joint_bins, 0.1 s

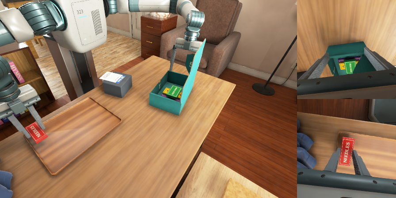R joints 117 107 -115 133 85 -96 37, 304 -535 55, 0 0 -100, 17 99 0, 39. L joints 90 33 -91 92 98 -76 -28, 649 98 88, 1 -27 -96, 100 5 0, 118. Torso joints 565. Base. Camera 839 -641 522, -36 67 -66, 87 49 2

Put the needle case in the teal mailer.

129 112 127 130 135 132 144 73 128 128 128 128 128 128 128 236 128 128 128 128
